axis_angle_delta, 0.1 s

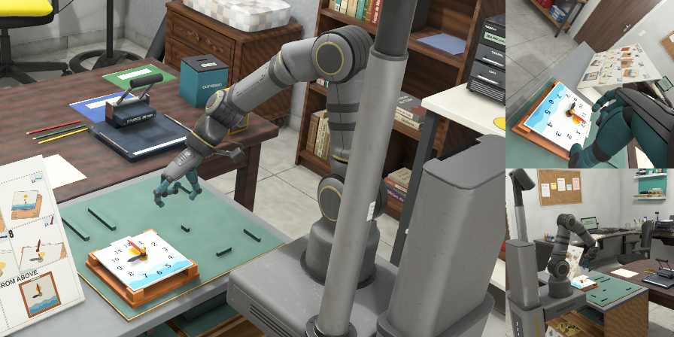R 383 147 162, 0 0 -100, 18 98 0, 38, tips 13 5 96, 13 74 96, 5 36 62. Base. Camera -593 960 974, 60 -63 -49, -68 -73 10

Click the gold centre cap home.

done
